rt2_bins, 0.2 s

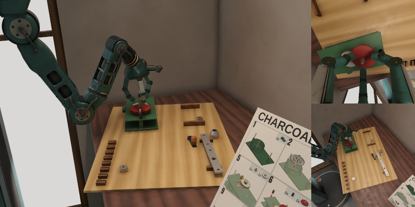R 454 70 118, 9 4 -100, -84 -53 -9, 47, tips 0 -32 152, 27 16 152, -27 16 153. Base. Camera 241 -1107 562, 21 91 -37, 97 -25 -5

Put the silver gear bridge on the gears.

0 135 117 153 130 111 123 169 128 128 128 128 128 128 128 128 128 128 128 128
